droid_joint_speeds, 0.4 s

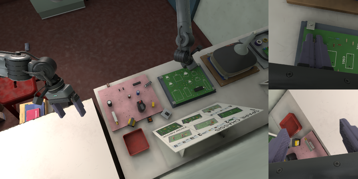R joints -12 65 -35 136 -7 -65 -62, 360 -272 271, 59 -5 -80, -56 -75 -36, 94. L joints 12 44 -52 78 -15 -74 -41, 389 459 52, 14 62 -78, 98 -22 0, 5. Torso joints 610. Base. Camera 697 -187 970, -37 24 -90, 55 84 0

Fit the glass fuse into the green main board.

[0.00, -0.01, 0.00, 0.00, 0.00, 0.00, -0.01, 0.00, 0.00, 0.02, 0.01, 0.03, -0.01, -0.02, 0.00, 0.81, 0.000, 0.000, 0.000, 0.000]
